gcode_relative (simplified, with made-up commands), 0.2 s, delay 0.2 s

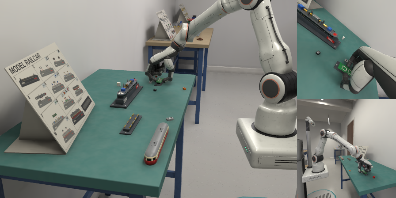R 527 -410 2, -1 -1 -100, 99 -15 -1, 11, tips 24 42 155, 25 88 156, 9 62 102, -14 57 91, -31 56 82. Base. Camera 486 1193 485, 6 -94 -34, -100 -6 0

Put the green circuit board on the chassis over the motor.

G91 G1 X4.8 Y7.3 Z20.0 A0.0 B0.0 C0.0 S7.5
M100 (middle) 0.1 0.5 -1.1
M100 (ring) 0.1 0.1 -1.1
